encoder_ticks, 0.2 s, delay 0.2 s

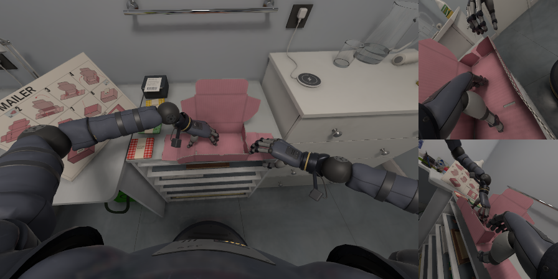R joints 36 78 -74 122 -9 11 67, 402 -163 849, 25 50 -83, 43 71 56, 60, tips 15 9 124, 21 84 125, 4 84 125, -12 85 122, -27 87 110. L joints 63 39 -83 101 78 -48 -23, 484 55 797, 5 1 -100, -20 98 0, 96, tips 16 12 123, 21 -104 125, 4 -106 126, -12 -107 121, -28 -103 103. Torso joints 655. Base. Camera 119 4 1356, 57 3 -82, 6 -100 0
2462,2930,1211,3439,1942,2178,2813,60,15,9,124,21,84,125,4,84,125,-12,85,122,-27,87,110,2760,2497,1102,3196,2940,1504,1787,96,16,12,123,21,-104,125,4,-106,126,-12,-107,121,-28,-103,103,655,0,0,2048

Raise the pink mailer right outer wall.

2345,2915,1301,3267,2026,2341,2676,61,15,9,124,21,85,125,4,85,125,-12,85,122,-27,87,110,2763,2485,1091,3178,2933,1485,1794,96,15,12,123,21,-106,124,2,-101,128,-12,-107,122,-28,-104,102,654,0,0,2048
